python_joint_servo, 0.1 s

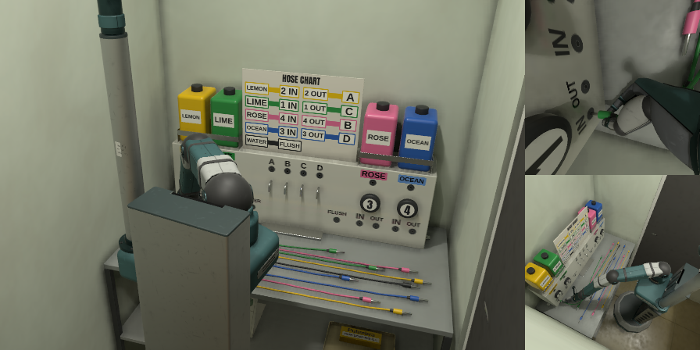R joints -45 88 57 -11 168, 607 534 69, 61 78 -14, 3 -20 -98, 0, tips 14 36 123, 16 58 125, 7 44 69. Torso joints 820. Base. Camera -812 -524 1072, 80 40 -45, 45 -89 1
arm.servo_j([-0.783, 1.534, 1.001, -0.186, 2.932])
arm.gripper.move(0.000)
arm.move_thumb(0.014, 0.036, 0.123)
arm.move_index(0.016, 0.058, 0.125)
arm.move_middle(0.007, 0.044, 0.069)
torso.move(0.820)
base.move(0.000, 0.000, 0.000)

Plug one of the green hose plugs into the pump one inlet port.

arm.servo_j([-0.779, 1.537, 0.988, -0.182, 2.930])
arm.move_thumb(0.020, 0.072, 0.104)
arm.move_index(0.024, 0.020, 0.103)
arm.move_middle(0.007, 0.044, 0.066)
